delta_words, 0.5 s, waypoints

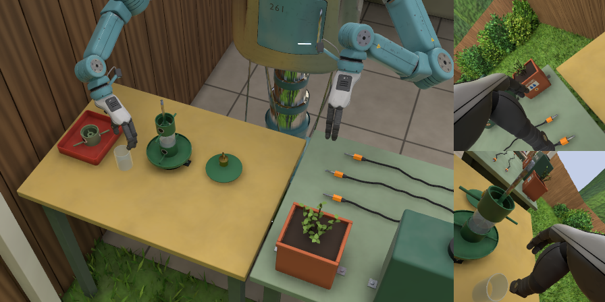R -328 1228 1098, -1 99 -15, 65 -10 -75, 68, tips 15 5 124, 21 88 126, 4 88 125. L 260 1074 1016, 0 100 0, 27 0 96, 96, tips 15 12 123, 21 -106 124, 4 -106 125. Base. Camera 2137, -1 76 65, 100 2 0

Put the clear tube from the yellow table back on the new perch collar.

R left 21 down 55 away 16 tipaway 8 cw 19 tipright 2t500499500i500500500m500500500 L right 0 B500500500
